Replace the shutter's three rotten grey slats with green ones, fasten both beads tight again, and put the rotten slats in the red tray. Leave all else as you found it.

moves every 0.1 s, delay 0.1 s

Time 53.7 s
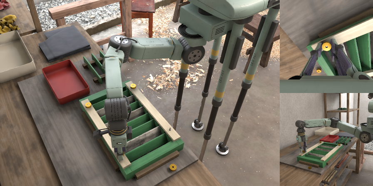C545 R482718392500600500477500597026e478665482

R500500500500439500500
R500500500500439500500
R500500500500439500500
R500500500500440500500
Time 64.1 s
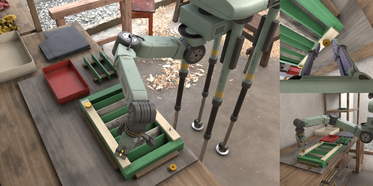C545 R485711390472595511466501406038e486655473

R496515501502500502500
R497513501501500501462
R498508501
hold
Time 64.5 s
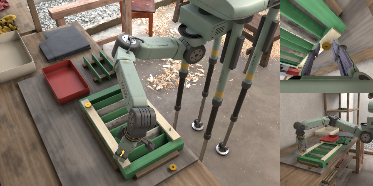C545 R484717391470595513466502406037e486657472

R499501500
hold
hold
hold
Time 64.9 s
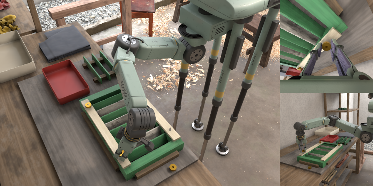C545 R483717391470595513466502406026e485657472

hold
R499500500498499495500
R498499500495499489500
R497499501494500486500
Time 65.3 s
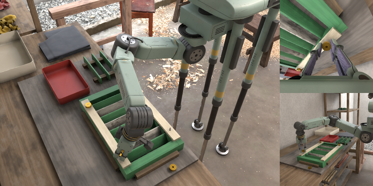C545 R483717391473595512466502406026e485658473

R498499501494500487500
R498498501494500487500
R498497501494500487500
R498495500496500492500
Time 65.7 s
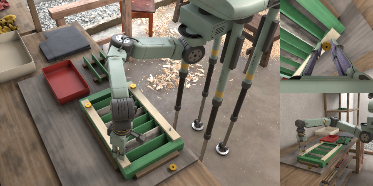C545 R482716392495600502467500406026e480662480

R500492500
R501488500
R500488500
R500493500
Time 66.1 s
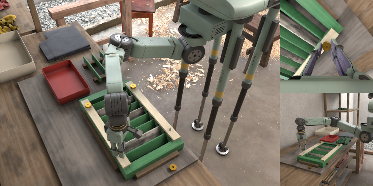C545 R482713392500600499467499406026e479663482

hold
R500500500
hold
R501500499
R510500495500502500500
R521500489500505500500
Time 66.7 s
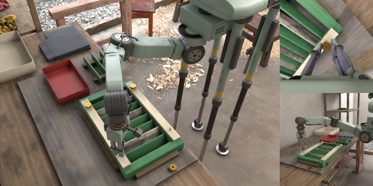C545 R482711392500600500467499406026e479662481

R534500483500508500500
R544500478500510500500
R549504475500511500500
R548511475500512499500
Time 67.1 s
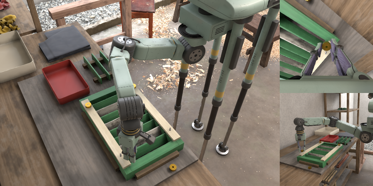C545 R495711385500600500457500410026e483661474

R540525479500514499500
R529537485500515500500
R516541493500513500500
R506538498499509499500
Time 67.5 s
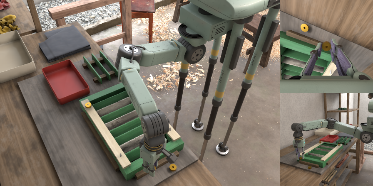C545 R513721376500600501439500420026e489664463

R500529500
R499519500500501500500
R499508500
hold
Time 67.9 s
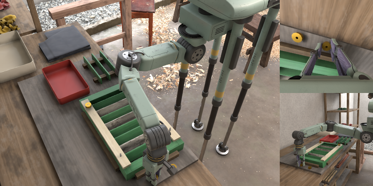C545 R514734376500600500433500426026e488670462

hold
R500502500500500500512
hold
hold
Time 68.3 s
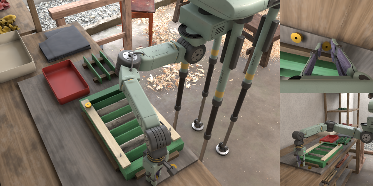C545 R514734376500600500433500426028e488670462

hold
hold
hold
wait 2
R500489500
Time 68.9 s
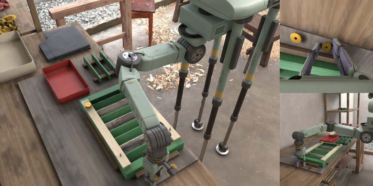C545 R514735376500600500433500426038e488670462

R500479500500502500500
R499476500500511500500
R497477502500522500500
R494474507500536500500
